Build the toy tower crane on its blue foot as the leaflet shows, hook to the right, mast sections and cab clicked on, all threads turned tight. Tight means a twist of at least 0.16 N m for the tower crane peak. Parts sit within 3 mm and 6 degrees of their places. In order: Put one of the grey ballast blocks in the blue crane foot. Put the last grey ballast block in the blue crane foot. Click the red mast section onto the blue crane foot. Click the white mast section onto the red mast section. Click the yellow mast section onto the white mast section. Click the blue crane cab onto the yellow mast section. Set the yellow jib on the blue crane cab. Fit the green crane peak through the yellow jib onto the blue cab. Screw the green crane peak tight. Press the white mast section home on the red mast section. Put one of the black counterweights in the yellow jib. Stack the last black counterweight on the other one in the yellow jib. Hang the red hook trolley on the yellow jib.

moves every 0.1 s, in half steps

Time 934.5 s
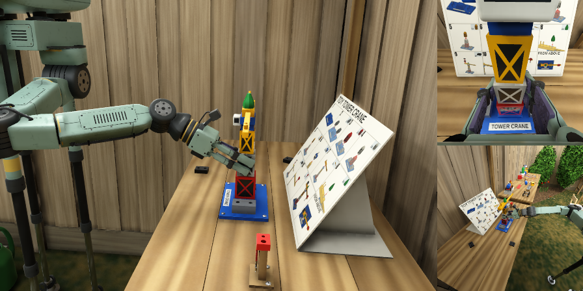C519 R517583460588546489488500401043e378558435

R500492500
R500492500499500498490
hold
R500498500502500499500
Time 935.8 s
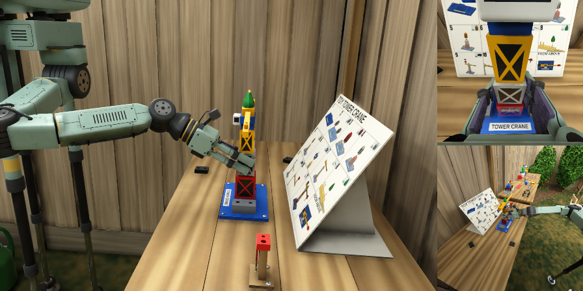C519 R517583460588545489488500401043e378558435

R502522499500500500500
R503530497
R503538497
R503538497
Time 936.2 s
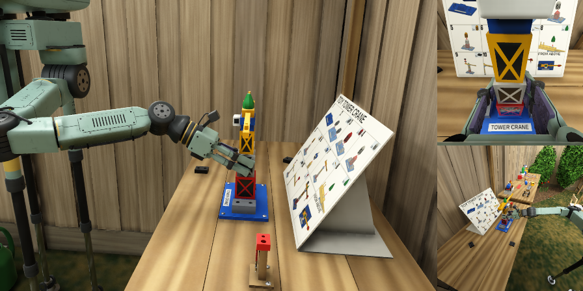C519 R517583460590543489488500401043e377561436

hold
R503538497501500507500
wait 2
R503532497
R503526497e507486496
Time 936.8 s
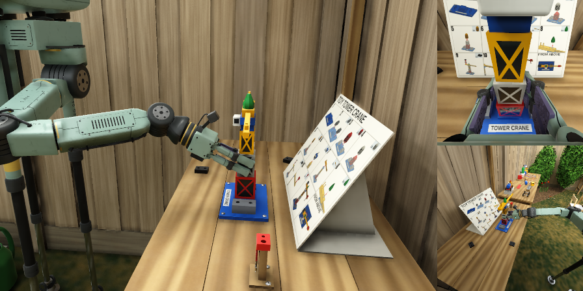C519 R517583460590542490488500401043e377562436

R502520499e506480495
R502514499
R502510499
R502508499
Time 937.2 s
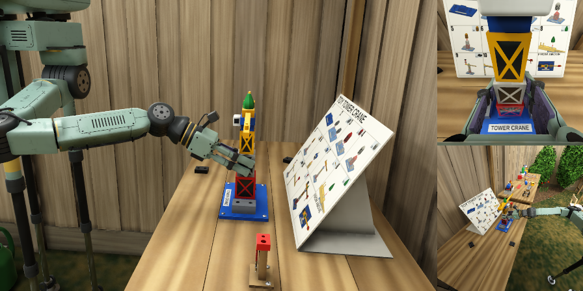C519 R517583460590543490488500401043e377560436

hold
hold
R502508499500500506517
hold
